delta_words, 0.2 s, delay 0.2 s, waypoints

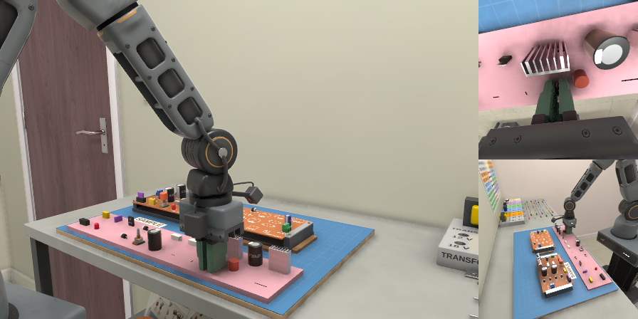R -49 272 589, 0 100 0, 81 0 -59, 7. Base. Camera 306, 0 17 99, 100 1 0

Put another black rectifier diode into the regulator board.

R up 29 away 2 tipaway 0 close 7 B501500499
